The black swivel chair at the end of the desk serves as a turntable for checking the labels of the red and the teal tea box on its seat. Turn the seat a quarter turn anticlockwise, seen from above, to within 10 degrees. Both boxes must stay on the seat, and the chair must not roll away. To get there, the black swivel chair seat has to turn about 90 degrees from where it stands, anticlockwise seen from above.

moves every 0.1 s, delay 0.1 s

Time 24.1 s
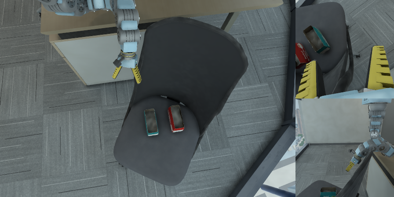C572 R473708340489585448403502524092e463668426

hold
R499499500
R500496500e500496500
R500491500e500491500
R500487499e500487500
R500484500e500484500
R500480500e500481500
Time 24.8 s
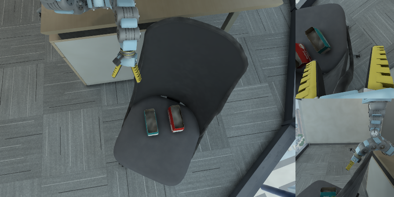C572 R473705340489585448403503524092e463665426

R500477500e501478500
R500475500e502477500
R500478500e501479500
R500481500e500481500
R500481500e500481500
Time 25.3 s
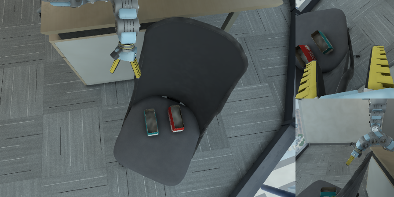C572 R473693340489585448403503524092e464653426

R500481500e499481500
R500479500e500480500
R500480500e500480500
R500481500e500480500
R500480500e500480500
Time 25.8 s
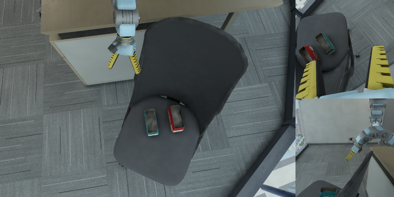C572 R473681340489585448403503524092e464642426

R500480500e500480500
R500481500e499481500
R500480500e500480500
R500480500e500480500
R500481500e500480500
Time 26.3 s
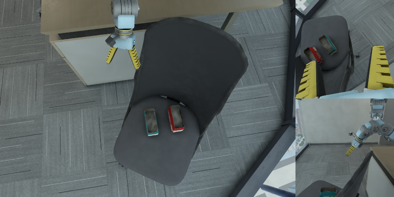C572 R473671340489585448403503524092e464631426

R499480500e500480500
R500480500e500480500
R501480500e500480500
R500480500e500480500
R500479499e500480500
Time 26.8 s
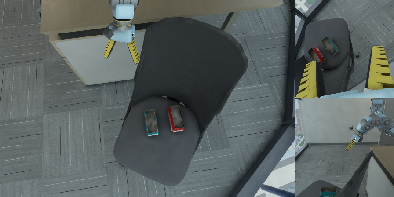C572 R473659340489585448403503524092e464620426

R500480500e500480500
R500481500e499481500
R500481500e499480500
R500479500e500479500
R500479500e500479500
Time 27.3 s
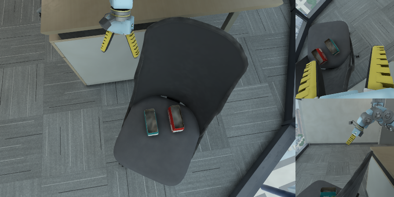C572 R473648340489585448403503524092e464609426

R500479500e500479500
R499481500e499480500
R500485500e498482500
R500489500e498486500
R500493500e499492500
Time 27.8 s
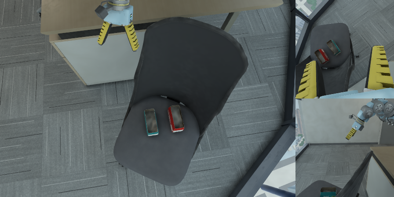C572 R473637340489585448403502524092e463598426

hold
hold
hold
hold
R500499500 B497500501
B488500502
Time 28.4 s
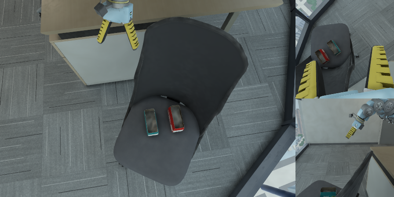C572 R473635340489585448403503524092e463596426

B476500505
B464500508
B453500510
B445501511
B440502512
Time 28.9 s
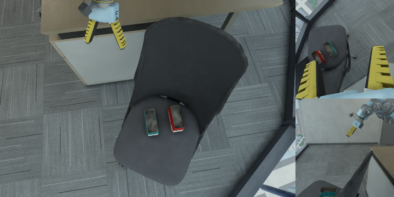C572 R460635340490585448402502522092e448596426

B437502513
B437502513
B440503512
B446503511
B454503510
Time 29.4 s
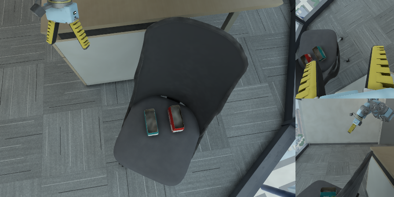C572 R429635340493585448402502517092e413596425

B464503508
B475502505
B488501502
hold
hold
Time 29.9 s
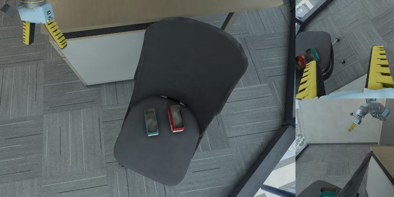C572 R412635340494585447401502515092e394596425

hold
hold
hold
R511495499499495500500
R523489498498489499500
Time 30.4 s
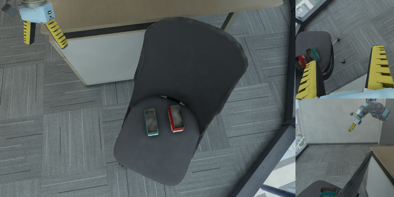C572 R413635340495585447401502514092e395596425

R539483499497482499500
R549481501496477500500e511496499
R556481504494474500500e510505496
R558484508492473500500e508503500
R559489514491474501500e507500504
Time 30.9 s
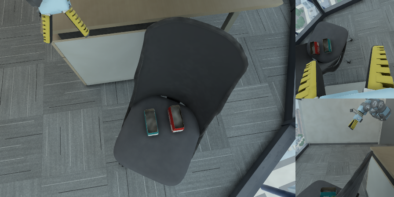C572 R435627340513581443402502480092e400594424

R559492517490474502500e507500505
R558497523490474503500e506503506
R556501527490476504500
R554506531489477505500
R553509534489478505500
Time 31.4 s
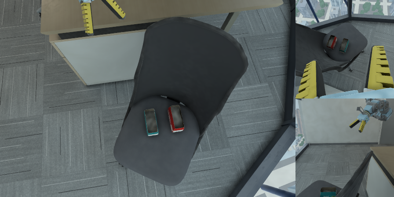C572 R469624351536572441424485436092e405595426

R550513537490480505500
R547515539490482505500
R544519540490483506500
R542521542491484507500
R538521540492486507500
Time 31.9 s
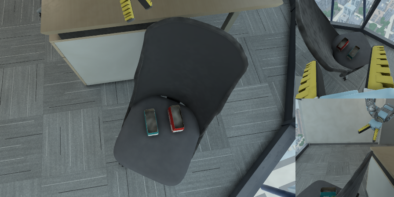C572 R493631369546566440449464422092e411601427

R533520536493487506500
R524517528495490505500
R515512521497494504500
R509506512499496502500
hold
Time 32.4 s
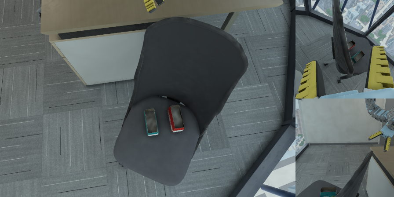C572 R509640386549564441470449420092e420603426

hold
hold
R508509490
R515518480501500499482
R519521473
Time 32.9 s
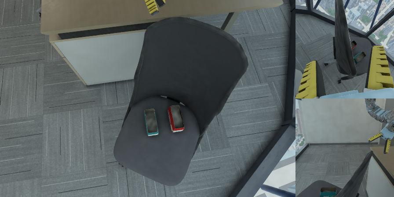C572 R512644384550564442471449419091e421603424

R518522477501500500467
R515517480
R510513488
R505506494
hold
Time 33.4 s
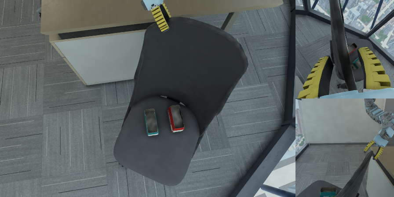C572 R519653373550564442470450419054e430604411

hold
R500501500500500500460
R500501500500500500460
R500500500500500500460
R500500500500500500460
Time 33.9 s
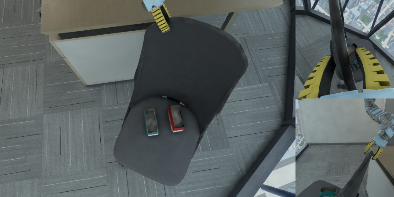C572 R519653373550564442470450419036e430604410

R500500500500500500473
hold
R499500498
R494500498500498501500
R486500498500496502500
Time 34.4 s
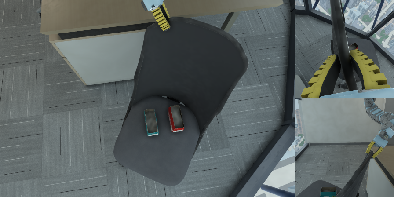C572 R519653374550565443470451418018e430604410

R476500497499494503500
R471500496499493504500
R467500495499492506500
R465501493499491506500
R462501491499490507500
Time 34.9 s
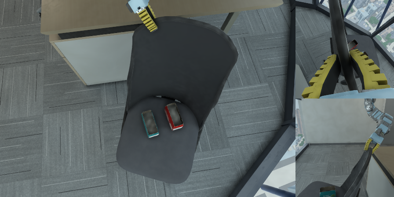C572 R504653373554568451484452414017e415608417

R459501488499489508500e473493514
R457501484498488508500e476493510
R456502481497489508500e478500504
R458503479497489508500e479511496
R461502477497488508500e481515489
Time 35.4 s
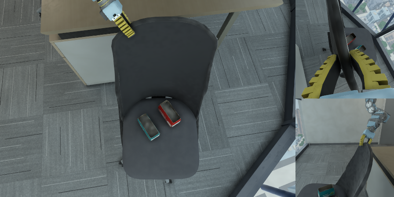C572 R481653366555575463507451413018e400605425

R460503474496488508500
R462503471496488508500e488507483
R463503469496488508500e491507479
R465503466495488507500e491510475
R466503464495488507500e496505475
